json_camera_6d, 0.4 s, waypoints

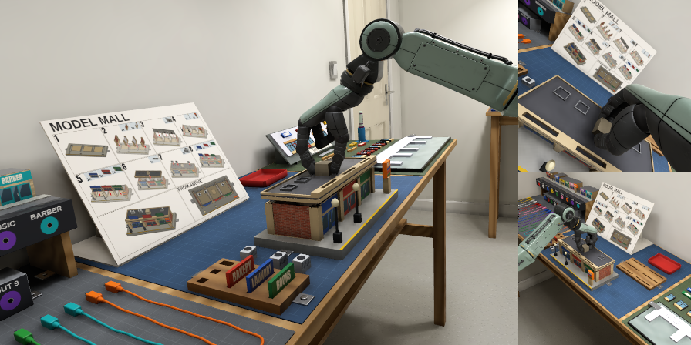R 135 -15 795, 11 97 20, -84 -2 55, 25, tips 20 35 149, 31 79 150, 8 79 149, -13 52 68. Base. Camera 281, -10 -97 -21
{"arm": {"position": [0.135, -0.015, 0.795], "rotation": [-0.538, 0.224, -0.813, -0.836, -0.020, 0.548], "gripper": 0.025, "thumb": [0.020, 0.035, 0.149], "index": [0.031, 0.079, 0.150], "middle": [0.008, 0.079, 0.149], "ring": [-0.013, 0.052, 0.068]}, "base": [0.000, 0.000, 0.000]}

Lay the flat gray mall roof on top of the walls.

{"arm": {"position": [0.137, -0.003, 0.797], "rotation": [-0.538, 0.225, -0.812, -0.836, -0.020, 0.548], "gripper": 0.010, "thumb": [0.021, 0.050, 0.145], "index": [0.030, 0.071, 0.148], "middle": [0.008, 0.073, 0.148], "ring": [-0.013, 0.052, 0.068]}, "base": [0.000, 0.000, 0.000]}
